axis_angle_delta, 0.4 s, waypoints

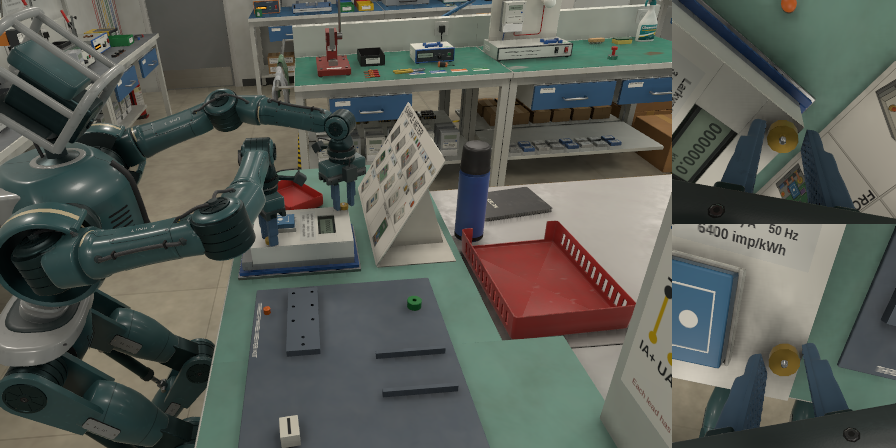R 418 -1 96, 0 0 -100, 36 -93 0, 31. L 615 118 95, 0 0 -100, 93 36 0, 31. Base. Camera 420 -1019 710, 13 85 -51, 98 -18 -5

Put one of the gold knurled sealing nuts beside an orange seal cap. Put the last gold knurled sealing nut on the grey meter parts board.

right position: 0.1 0.0 0.1; rotation: 0.00 0.00 -1.00 51.1
left position: 0.0 0.1 0.0; rotation: 0.00 0.00 -1.00 51.2
base: 0.0 0.0 0.0
